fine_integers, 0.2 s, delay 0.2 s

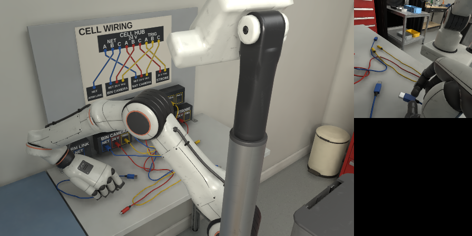R 527 122 32, 19 -39 -90, -90 -45 1, 1, tips 24 51 154, 26 82 156, 9 64 90, -14 61 80, -31 59 72. Base. Camera -288 468 772, 69 -55 -47, -62 -79 1
52737,12249,3213,24252,-14986,5421,58,2404,5113,15359,2620,8190,15596,950,6412,8979,-1406,6129,7969,-3115,5916,7240,0,0,0

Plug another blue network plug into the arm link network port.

55889,13638,3681,27736,-9380,6145,0,2804,7413,14059,3044,6079,14283,952,6418,8984,-1421,6164,7901,-3086,5956,7294,11,-25,0
